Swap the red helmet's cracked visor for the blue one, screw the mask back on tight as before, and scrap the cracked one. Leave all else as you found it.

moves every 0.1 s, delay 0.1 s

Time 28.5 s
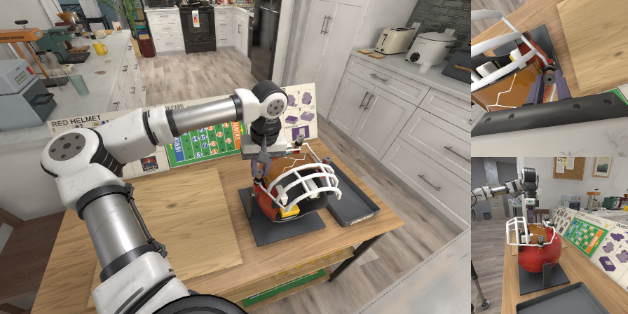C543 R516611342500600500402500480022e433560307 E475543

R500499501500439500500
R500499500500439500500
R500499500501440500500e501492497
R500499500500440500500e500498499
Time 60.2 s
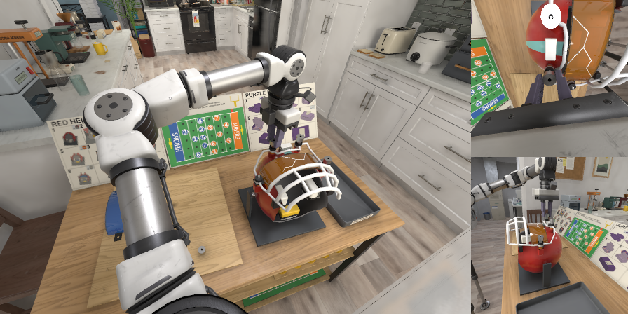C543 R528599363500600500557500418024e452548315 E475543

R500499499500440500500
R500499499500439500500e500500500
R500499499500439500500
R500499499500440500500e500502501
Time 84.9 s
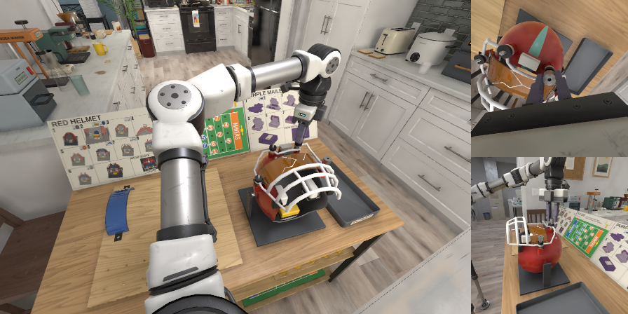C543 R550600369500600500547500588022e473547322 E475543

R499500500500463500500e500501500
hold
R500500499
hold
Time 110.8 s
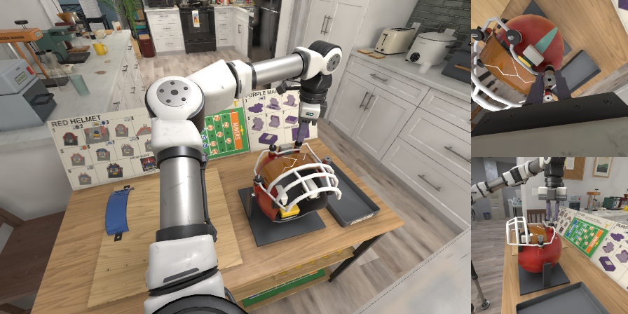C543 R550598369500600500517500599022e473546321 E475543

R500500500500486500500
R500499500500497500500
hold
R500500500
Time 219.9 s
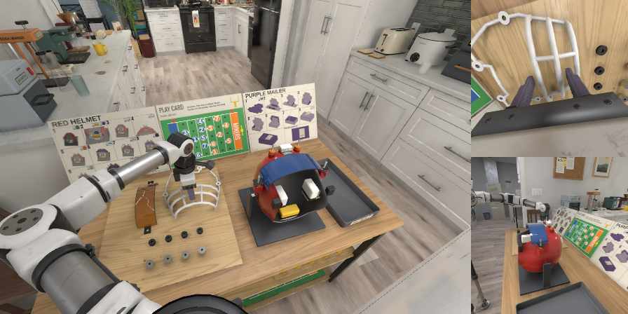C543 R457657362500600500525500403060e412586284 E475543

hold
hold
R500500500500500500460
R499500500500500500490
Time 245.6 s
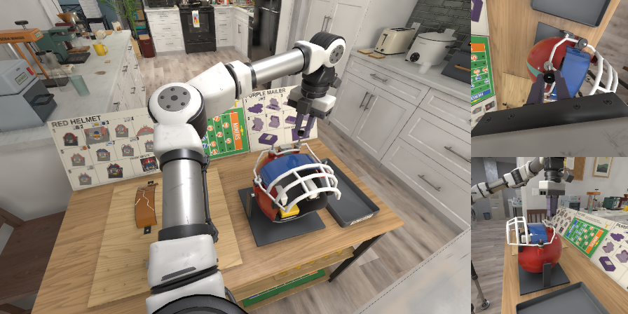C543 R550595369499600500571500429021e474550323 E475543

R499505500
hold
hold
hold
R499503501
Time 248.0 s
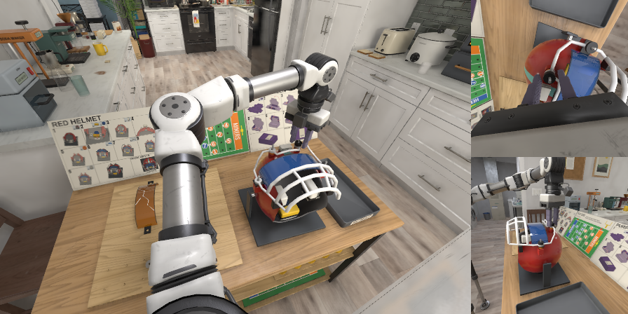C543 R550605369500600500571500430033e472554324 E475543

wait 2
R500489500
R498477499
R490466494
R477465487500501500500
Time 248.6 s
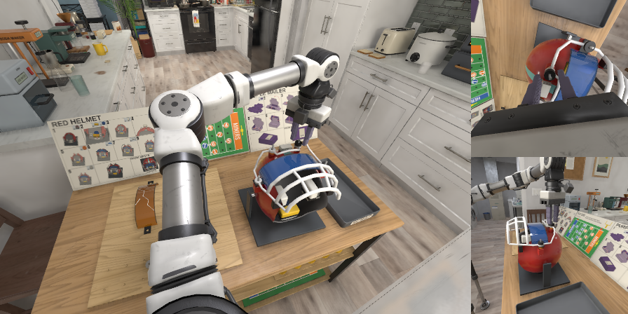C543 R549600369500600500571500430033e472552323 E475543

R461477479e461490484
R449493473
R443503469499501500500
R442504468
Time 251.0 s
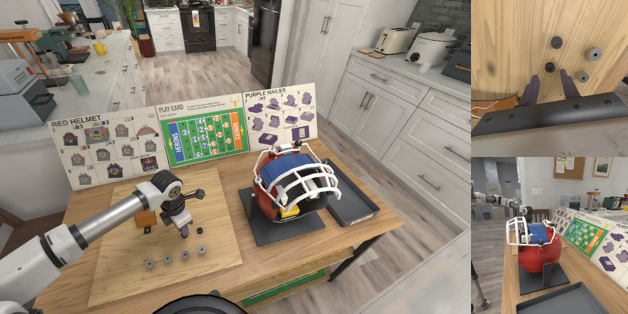C543 R453665327500600500566500425041e402591255 E475543

hold
hold
R500509500
R501518500
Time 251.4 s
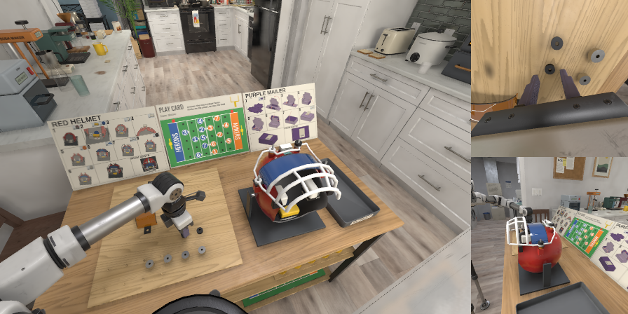C543 R453666327499600500566500425041e402592255 E475543

R501522500
R500518500
R500511499
R500504500
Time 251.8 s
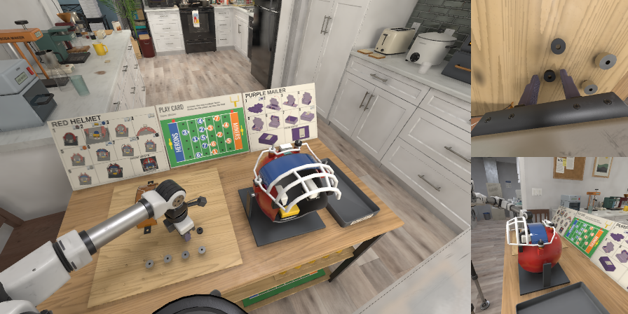C543 R454674327500600500566500425041e403595256 E475543

hold
R500500500500500500460
hold
hold
hold
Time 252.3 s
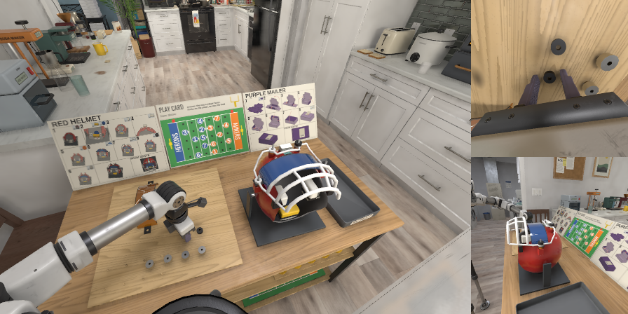C543 R454674327500600500566500425038e403596256 E475543

hold
hold
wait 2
R500490500500501500500
R500477500500503500500
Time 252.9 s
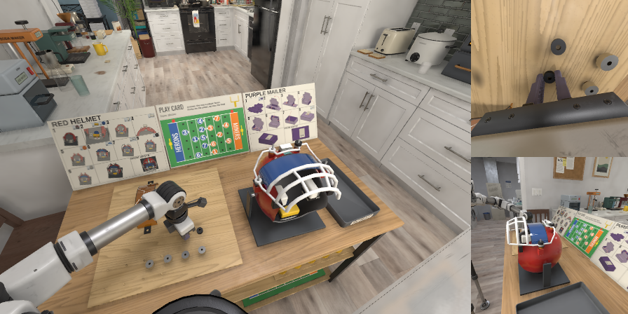C543 R454674327500600500566500425021e403596256 E475543

R501461501500505499500
R503449502500506499500e497477498
R509442504500509500500
R516441507500512500500
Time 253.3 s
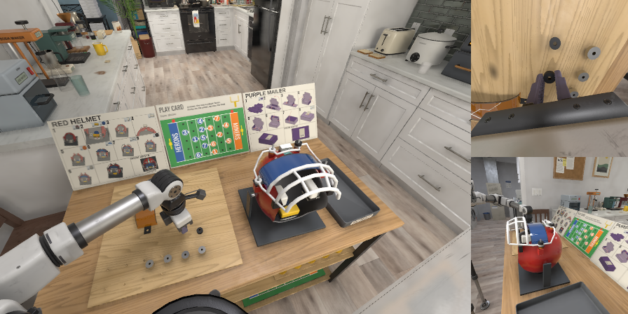C543 R454660327500600500561500421021e402588255 E475543

R524444511500514500500
R530446513499515500500
R535448515499516500500
R536449516500517500500
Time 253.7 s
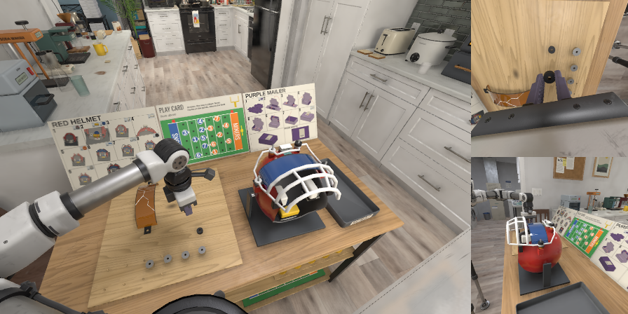C543 R463637331500600500546500411021e404576263 E475543

R537450516500517499500
R537451516500517499500
R540454517500517500500
R542457519500517500500
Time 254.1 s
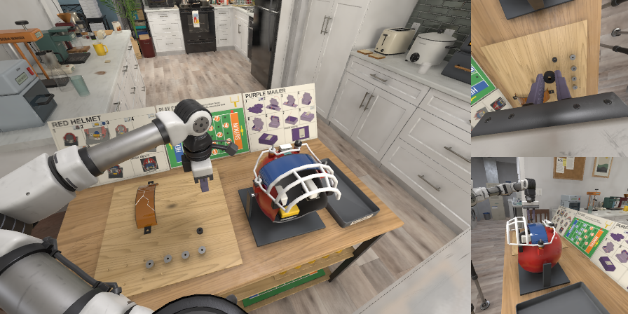C543 R478616337500600500523500403021e410566278 E475543

R545462522500516500500e533483543
R548467524500515500500
R551475526500514500500
R553481528500513500500
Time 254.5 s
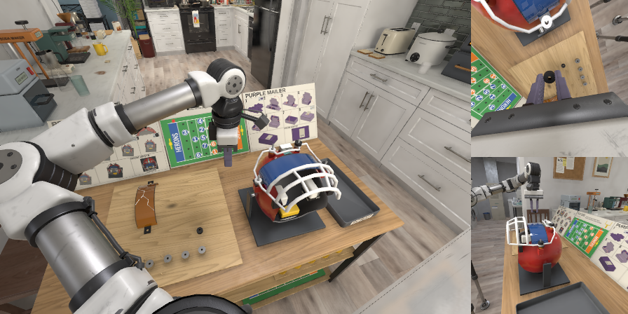C543 R496599346500600500499500400021e424557296 E475543

R554487529500513500500
R553491529501512500500
R546498525501510499500
R536505520501507499500
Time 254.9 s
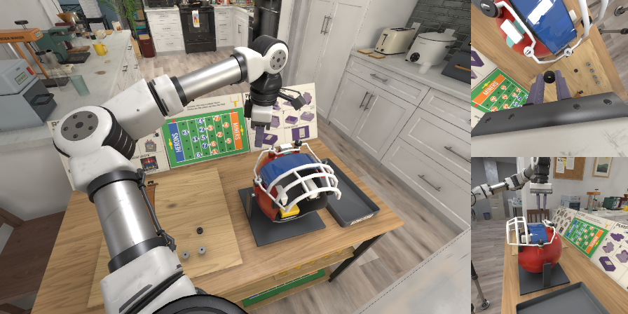C543 R518593358499600499481499402021e444553312 E475543

R520512512
R506515505501501500500
R499511500
R499505500
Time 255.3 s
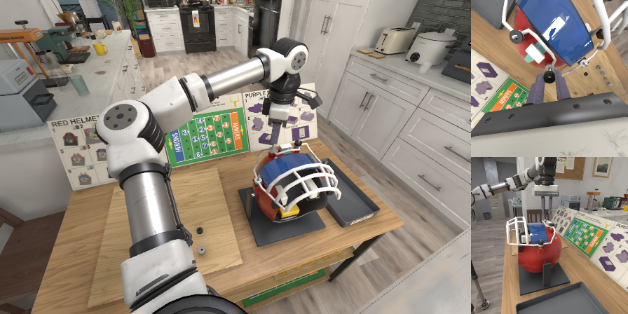C543 R528596363500600500474500403021e453555317 E475543

hold
hold
hold
R500502500
R500504500
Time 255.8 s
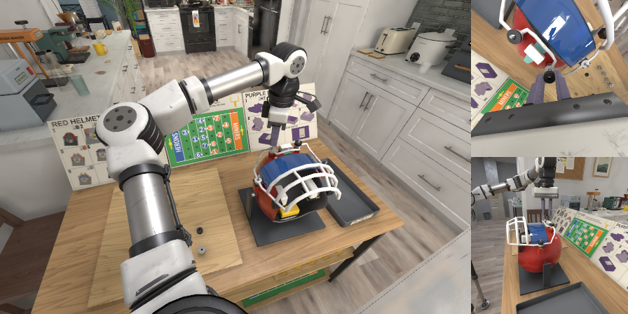C543 R528598363500600500474500403021e452555317 E475543

R500506499
R499506499
R500506500
R500506500
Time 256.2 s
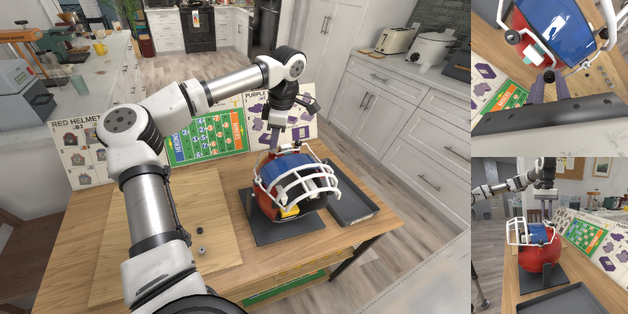C543 R528600363500600501474501403021e452556318 E475543

R500506500
R500506500
R500506500
R500506500
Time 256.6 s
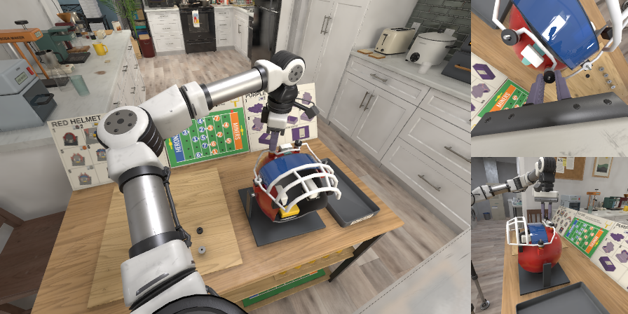C543 R528602363500600500474500403021e451557318 E475543

R500506501
hold
R500501500
hold
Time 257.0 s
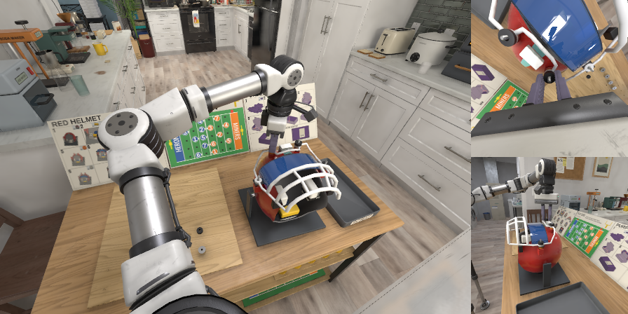C543 R528604363500600500474500403021e451559318 E475543

hold
hold
hold
hold
hold
R500500500500500500512
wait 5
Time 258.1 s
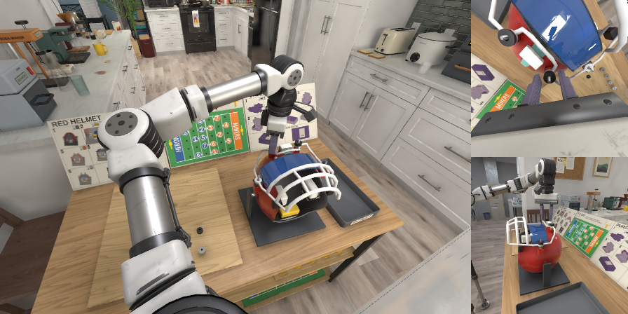C543 R528604363500600500474500403033e451559318 E475543

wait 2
R500490500
R498479499
R488472493500498500500
R476474486499494500500
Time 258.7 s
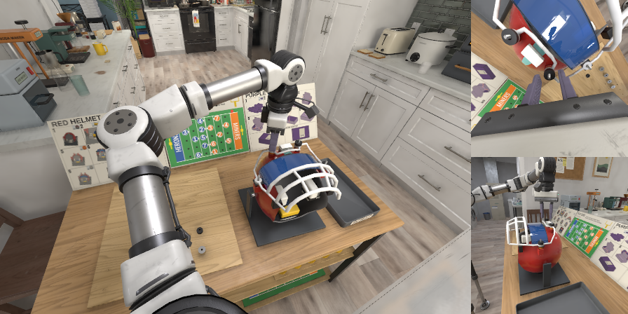C543 R528600363500600501474501403033e451556317 E475543

R461487479500491500500
R451502474500489500500
R446511471500488500500
R447516471499488500507
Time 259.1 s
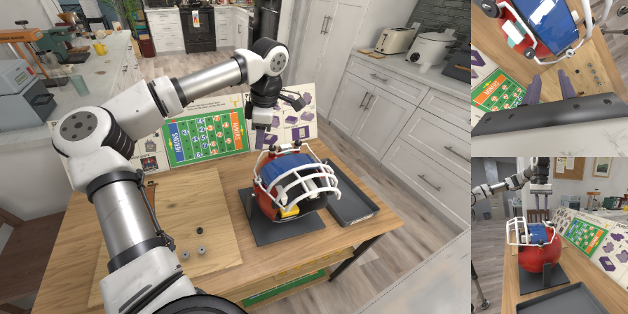C543 R513594355500600501485501401033e438554308 E475543

R450524473499488500500
R453532475499487500500
R458540478499487500500
R462546480500488500500
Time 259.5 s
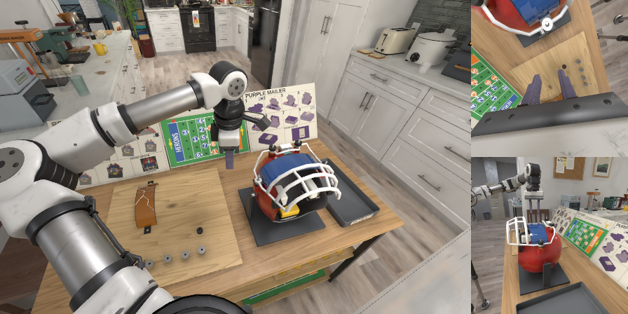C543 R490606343500600500506500400040e417561288 E475543

R467551483500488500500
R471553485500488501500
R473555486499489501500
R474555486500490500500e486529473
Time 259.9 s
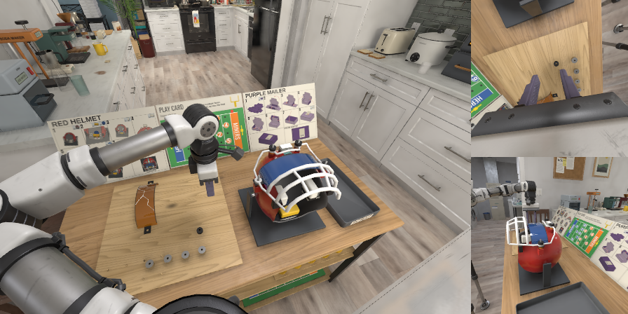C543 R477627336500600500523500403040e408571276 E475543

R476556488500490500500
R480557489500492500500
R486556493500494500500
R493552496e500528495
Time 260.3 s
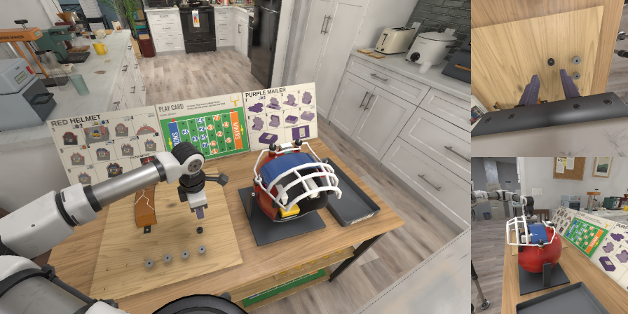C543 R469647332500600500534500406040e405580269 E475543

R497540499500499501500e501524499
R499526500e502514502
R500513500
hold
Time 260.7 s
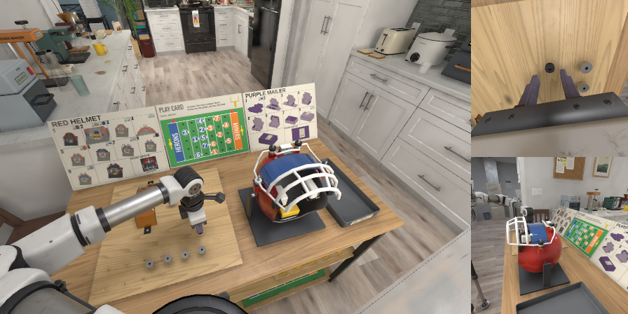C543 R467665331500600500537500407040e405590267 E475543

hold
hold
hold
R500509500
R500518499
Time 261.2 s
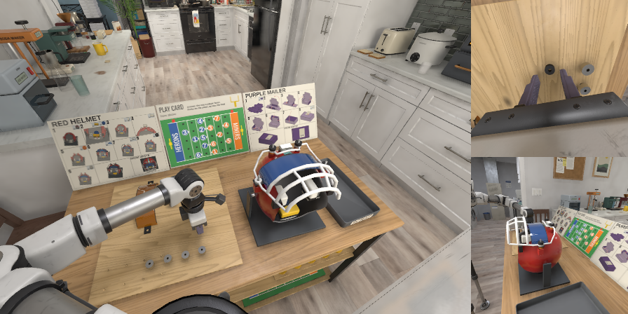C543 R467666331500600500537500407040e405590267 E475543

R500521499
R500519500
R500511500
R500504500
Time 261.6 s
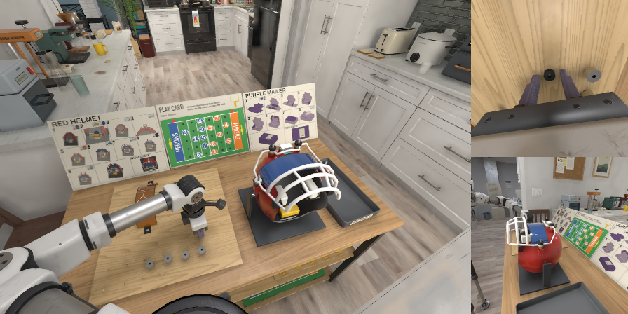C543 R467674330500600500537500407040e406594268 E475543

R500500500
R500500500500500500460
hold
hold
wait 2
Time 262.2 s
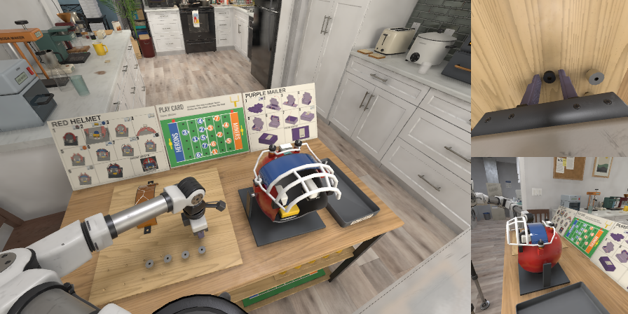C543 R467674330500600500537500407028e406594268 E475543

hold
hold
hold
R500490500
R501478500
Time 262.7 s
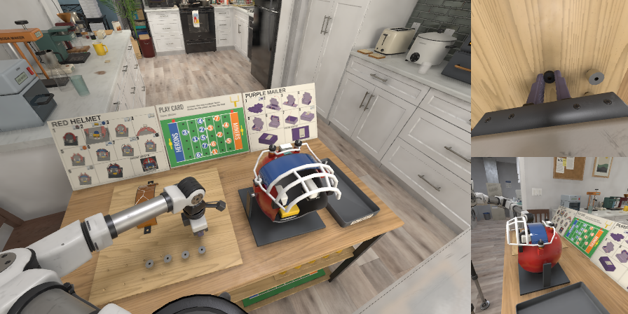C543 R467674330500600500537500407020e406594268 E475543

R501462500
R502451500500501499500e497477497
R505443500e498473499
R511441499500502500500e500473505
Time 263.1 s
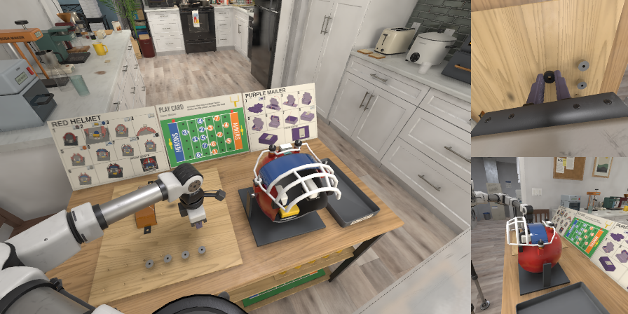C543 R467657330500600500536500407020e405587267 E475543

R518441499500502500500
R522442499500502500500
R525443500499502500500
R528444500499503500500
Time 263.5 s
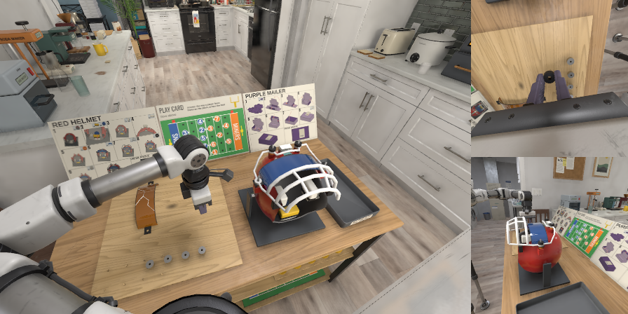C543 R474634330500600501534501406020e406576270 E475543

R532446501500503499500
R536449504500503499500
R542456509500503500500
R548466514499503500500
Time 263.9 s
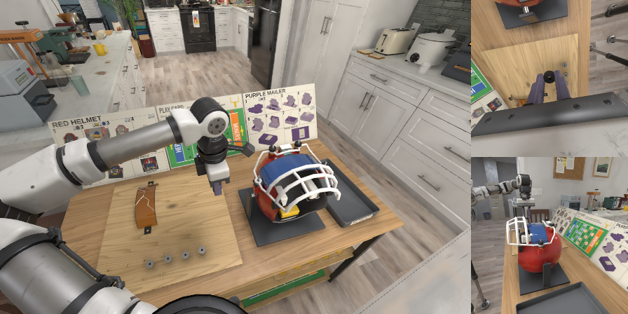C543 R488612331500600500530500405020e411564280 E475543

R553479519
R554491522500502499500
R547502520
R535510516501501500500
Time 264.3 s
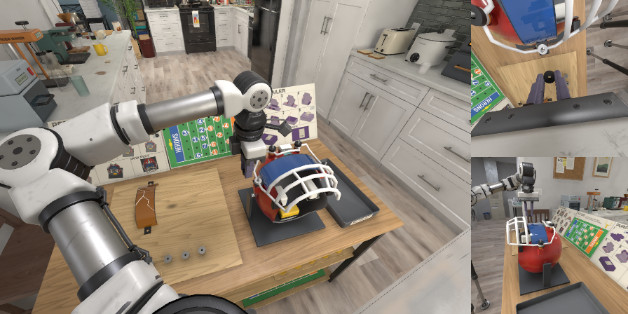C543 R509604339500600499527500404020e426555298 E475543

R519515509
R506516504
R500511501
hold
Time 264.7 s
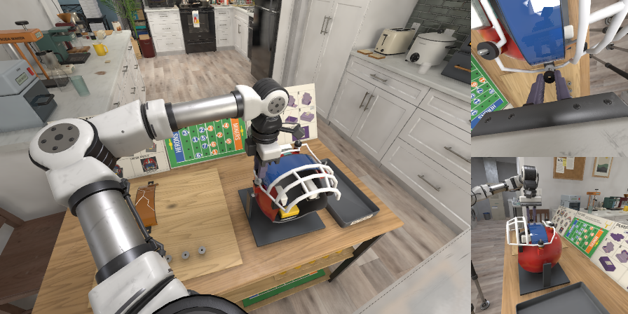C543 R516610342500600500526500404020e434556306 E475543

hold
hold
R500501499
R500504499
R500506499
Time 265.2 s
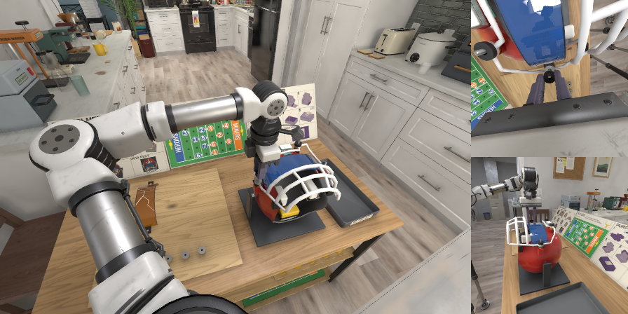C543 R516611342500600500526500404020e434557306 E475543

R500506500
R500506500
R500506500
R500506500
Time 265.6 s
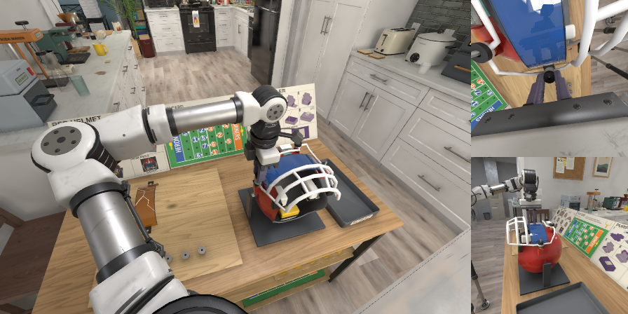C543 R516613342500600500526500404020e433558306 E475543

R500506500
R500506500
R500505500
R500505500
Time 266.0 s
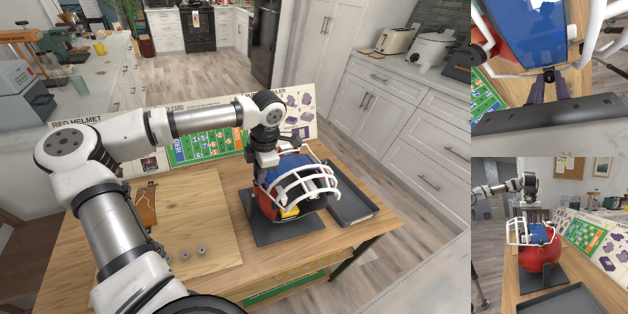C543 R516616342500600500526500404020e433559306 E475543

R500505500
hold
hold
R500500500
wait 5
R500500500500500500513
hold
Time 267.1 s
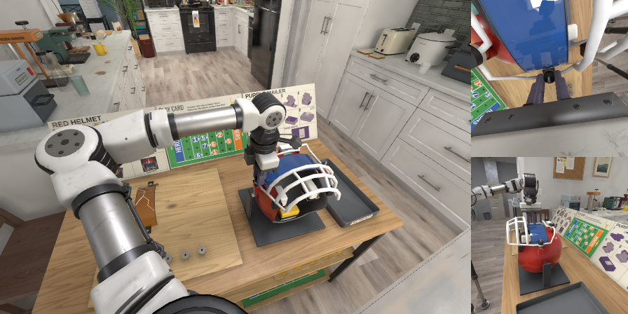C543 R516617342500600500526500404020e433560306 E475543

hold
hold
hold
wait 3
R500489500
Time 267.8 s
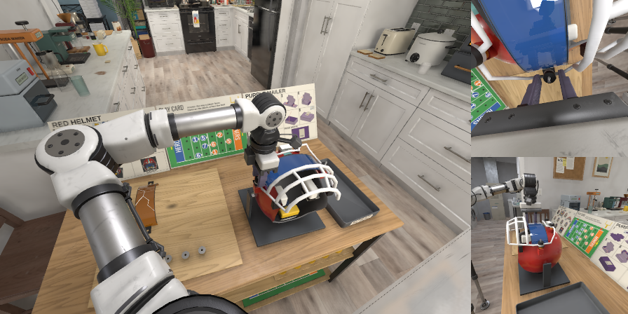C543 R516617342500600500526500404033e433560306 E475543

R498478499500498500500
R487470494500489500500
R472471487500477500500
R456482480500465500500
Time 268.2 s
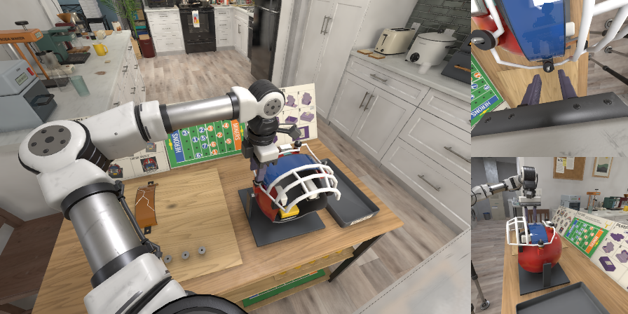C543 R510607339500600500541500409033e429554300 E475543

R446497476500457499507
R442509474500456500500
R443517473500459500500
R445523474499464500500
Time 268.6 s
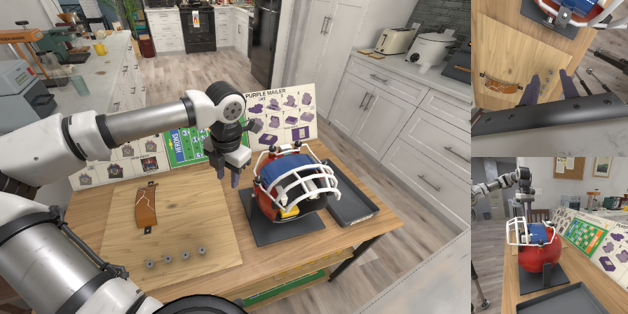C543 R491608330500600501582500443040e417551283 E475543

R446528475499468500500
R448531475499471500500
R449534475500473500500
R450535475500474501500
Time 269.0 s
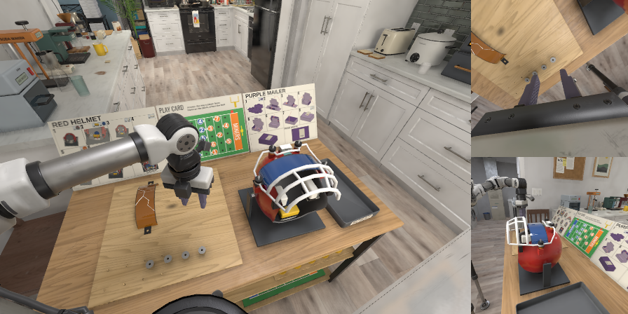C543 R469619320501600500599499485040e406554258 E475543

R450535475500475501500e492517446
R450535475500475501500
R450536475500475500500
R453538476500476500500
